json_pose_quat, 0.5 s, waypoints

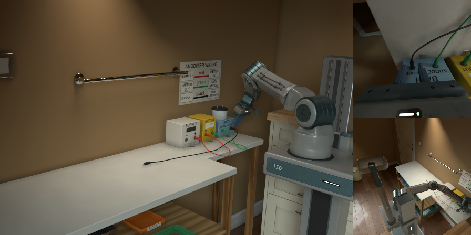R -348 -629 828, 0 -42 -91, 100 0 0, 30. Base. Camera 1406 597 1341, -70 -67 -22, -70 72 3
{"arm": {"position": [-0.348, -0.629, 0.828], "rotation": [0.152, 0.689, 0.691, -0.155], "gripper": 0.030}, "base": [0.000, 0.000, 0.000]}

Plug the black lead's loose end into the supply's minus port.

{"arm": {"position": [-0.294, -0.598, 0.891], "rotation": [0.158, 0.644, 0.734, -0.147]}}
